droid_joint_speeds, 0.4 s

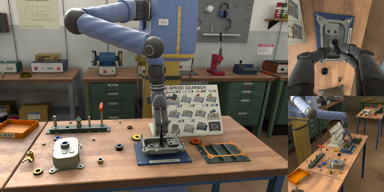R joints 80 35 -97 96 -70 -13 144, 798 -141 117, 12 8 -99, 99 7 12, 26, tips 0 -25 176, 15 24 178, -15 23 178. Torso joints 916. Base. Camera 1659 -272 552, -95 6 -31, 6 100 2

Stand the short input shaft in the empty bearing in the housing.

[0.17, 0.11, 0.05, 0.17, -0.15, 0.12, 0.09, 0.83, 0.000, 0.000, 0.000, 0.000, 0.000, 0.000, 0.000, 0.000, 0.000, -0.005, 0.000, 0.000, 0.000]
